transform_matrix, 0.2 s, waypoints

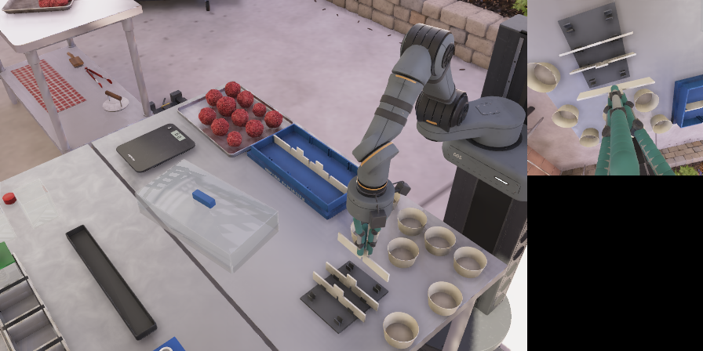R 538 4 105, 0 0 -100, 47 -88 0, 9. Base. Camera 1218 541 1092, -44 -60 -66, -78 62 -5
matrix: 0.880 0.474 -0.004 0.538 0.474 -0.880 0.001 0.004 -0.003 -0.003 -1.000 0.105; gripper: 0.009
base: 0.000 0.000 0.000

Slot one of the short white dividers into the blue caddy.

matrix: 0.938 0.348 -0.005 0.521 0.348 -0.938 0.002 -0.040 -0.003 -0.004 -1.000 0.108; gripper: 0.007
